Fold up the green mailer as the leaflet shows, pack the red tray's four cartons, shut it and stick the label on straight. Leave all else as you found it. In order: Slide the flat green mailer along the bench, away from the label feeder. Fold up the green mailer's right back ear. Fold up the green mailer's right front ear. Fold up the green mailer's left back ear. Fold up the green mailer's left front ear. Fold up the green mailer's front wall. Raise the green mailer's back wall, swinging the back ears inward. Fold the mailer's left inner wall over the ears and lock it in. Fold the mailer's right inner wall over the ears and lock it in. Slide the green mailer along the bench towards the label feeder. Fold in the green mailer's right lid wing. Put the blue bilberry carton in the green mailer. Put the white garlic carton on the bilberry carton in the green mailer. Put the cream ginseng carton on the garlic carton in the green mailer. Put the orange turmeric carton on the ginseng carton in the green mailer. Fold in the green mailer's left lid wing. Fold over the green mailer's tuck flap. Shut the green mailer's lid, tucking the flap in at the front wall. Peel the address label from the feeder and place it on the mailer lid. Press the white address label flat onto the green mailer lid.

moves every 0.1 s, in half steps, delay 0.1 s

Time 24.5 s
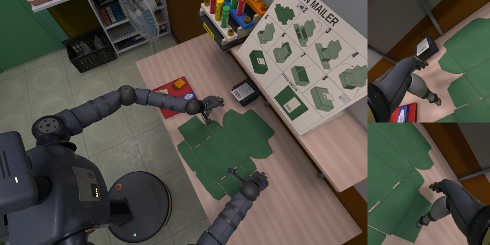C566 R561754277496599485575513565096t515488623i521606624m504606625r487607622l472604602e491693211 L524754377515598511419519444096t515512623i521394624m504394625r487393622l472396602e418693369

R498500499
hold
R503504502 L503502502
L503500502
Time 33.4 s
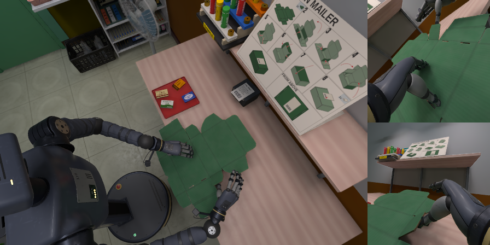C566 R529738285514545588560425529096t514488623i521606624m504607625r487607622l472604602e439741203 L476765317533594498407533517096t514513623i521394624m505392625r487393622l472396602e365736353

R500518569491500525500 L509524508486500525500
R503536573490500527500t503500500 L507524507486500525500m500505501
R504556572488500526500 L506526506488498526500t504494502
R502572566488502526500 L506526506488498526500t504493502
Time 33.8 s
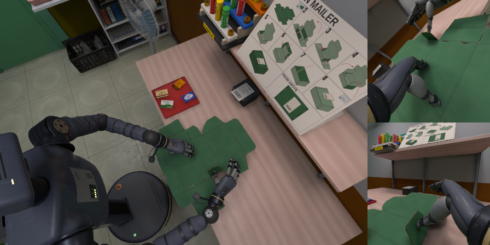C566 R529745299504554584572440535096t516488623i521606624m504607625r487607622l472604602e445739207 L477765317515598491403517515096t514513623i521394624m505392625r487393622l472396602e373734356

R501576550490502520500 L504526505485498526500m499505501
R497566534493500510500 L502526504486500525500t505493502
R499540516497500505500 Lm499506501
R501512503 L497524501497498505500t504493502
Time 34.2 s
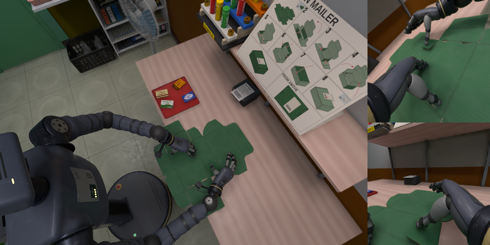C566 R528758307499558582578449537096t518488623i521606624m504606625r487607622l472604602e447739212 L478766317501599483401504515096t517511623i521394624m505393624r487393622l472396602e380732358

R508484488 Lt502495501m498505502
R514460475t498500499 Lm498506503
R521454461t497500499 Lt502495501
R525466447t498501500
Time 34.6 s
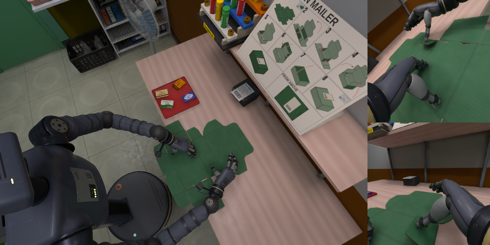C566 R530751302499558581578450537096t517489622i521606624m504606625r487607622l472604602e449738208 L478766317502598483401504514096t516511623i521394624m505393625r487393622l472396602e380732358

R520484425500498500500t499500501 Lt501496501
R506500406501494498500 Lt501497500
R468512406503488499500t500499500 Lt501497500
R433518416502484501500
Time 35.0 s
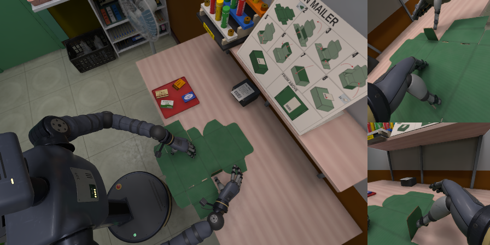C566 R529750284496558582576449540096t515489623i521606624m504606625r487607622l472604602e446737196 L478766317502598483401505514096t516511623i521394624m504393626r487393622l472396602e380732358

R415522421500484500500e435504424
R411524423500482500500 Lt501497501m498506501
R411524423500482500500
R413522424500482500500
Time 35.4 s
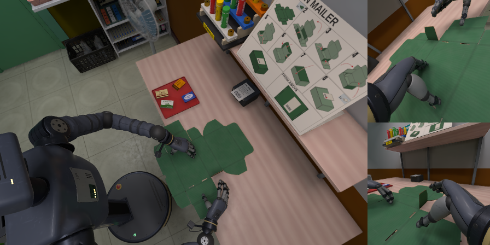C566 R510754267486558580571449549096t515488623i521606624m504606625r487607622l472604602e431738181 L478766317502598483401505514096t516512622i521394624m504394625r487393622l472396602e380732358

R411522423501482498500 Lt501496501
R417522429503482499500
R450514456502488501500
R485508486 L496524502
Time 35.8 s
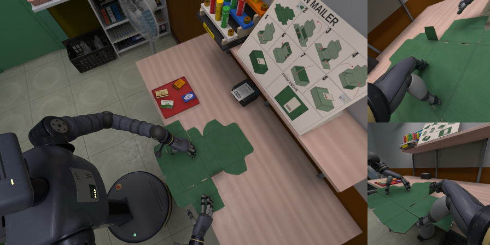C566 R494758253479557579565448555096t515488623i521606624m504606625r487607622l472604602e420736173 L478766317502598483401504514096t516511623i521394624m504393625r487393622l472396602e380732358

R502504501
Lt501497501m499507502
hold
hold
R501532513499498502500
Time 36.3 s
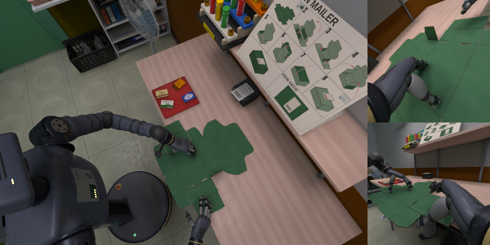C566 R493758252478557579564448556096t515488623i521606624m504606625r487607622l472604602e418735172 L478766317502598483401504514096t515511623i521394624m504393625r487393622l472396602e380732358

R497558527499496502500 Lt500496501
R491548539
R485520545499498502500 Lt500497500
R488480533e499496494
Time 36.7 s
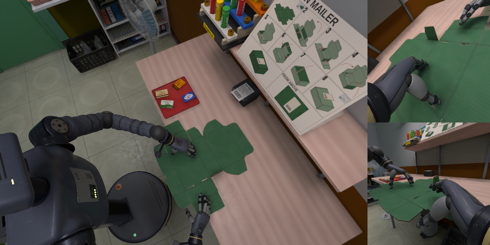C566 R491766258475557578564448557096t515488623i521606624m504606625r487607622l472604602e419738178 L478766317502598483401505514096t515511623i521394624m504393625r487393622l472396602e380732358

R494448520
R493440522495500504500 Lm499508502
R489448536491500511500
R487460549485500516500 Lm500508502
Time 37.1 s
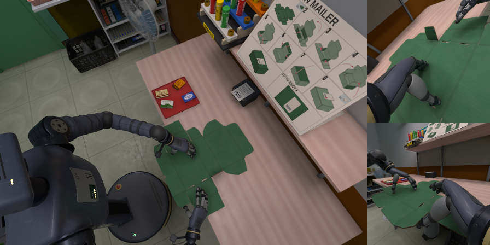C566 R489757263474559576564452559096t514487622i521606624m504606625r487607622l472604602e421735173 L478766317502598483401504514096t515511622i521394624m504393625r487393622l472396602e380732358

R483472558484500518500
R480486563489502514500
R476500563493502510500t502502501
R475518560
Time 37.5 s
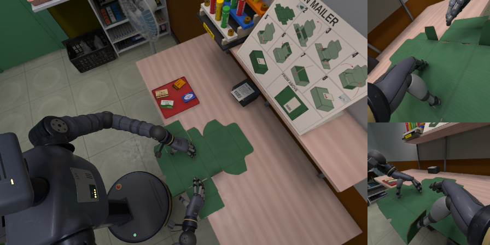C566 R484752275467563570569465563096t514487622i521606624m504606625r487607622l472604602e427734172 L478766317502598483401504514096t515511622i521394624m504393625r487393622l472396602e380732358

R476532556
R482544543
R489548528t503502500
R495532516 Lm499509502
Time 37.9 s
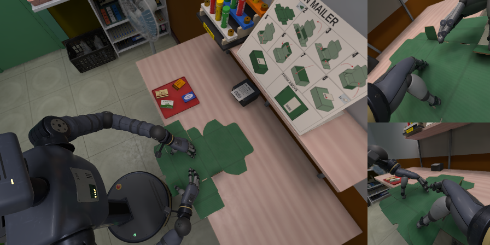C566 R479759285466563570569466563096t516488623i521606624m504606625r487607622l472604602e425738179 L478766317502598483401504514096t516511622i521394624m504393625r487393622l472396602e380732358

R501508503
R509480489t499501500
R515460477t498502500 L498516503496498507500
R522456462t498503501 L500480512475490505500
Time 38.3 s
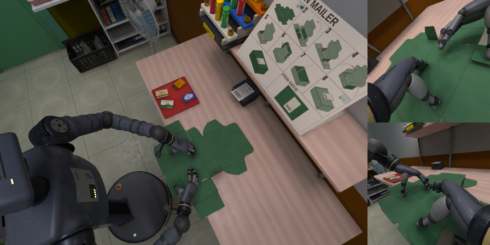C566 R480758285467563570570466563096t517489623i521606624m504606625r487607622l472604602e426737177 L478766317502598482401504514096t515511622i521394624m504393625r487393622l472396602e380732358

R529464452498498499500 L504440527455484504500
R539476447494494498500t499499500 L526428560448480495500t499502501m500501500
R549488453487490498500t499497500 L545448592455478488500t500503501m501494499
R550502492472484503500t499496499 L555466610462478482500t500503500m501493498
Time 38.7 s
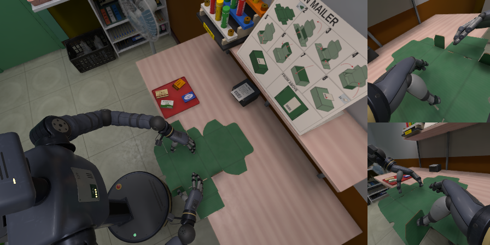C566 R486751274465566567568468566096t516491623i521606624m504606625r487607622l472604602e433731171 L481755325507589454400508501096t515510623i521394624m503400627r487393622l472396602e377729362

R546510535458480506500t500498500 L554472611465478477500
R531518556452482497500 L539476609477474469500
R511522557452486483500 L521480604492470457500m500499500
R487526553456490469500 L502484589508470451500
